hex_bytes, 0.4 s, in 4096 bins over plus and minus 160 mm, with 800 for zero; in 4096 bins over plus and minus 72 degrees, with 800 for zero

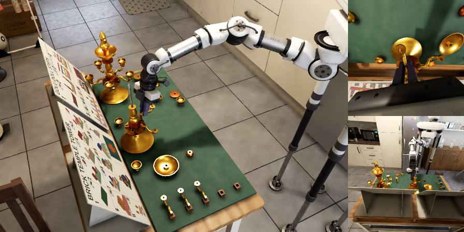R -137 899 923, -19 97 -18, 68 0 -73, 9. Base. Camera 1058, -1 71 71, 100 1 0

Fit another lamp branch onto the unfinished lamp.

8337FE8C2800800800FFF800800800
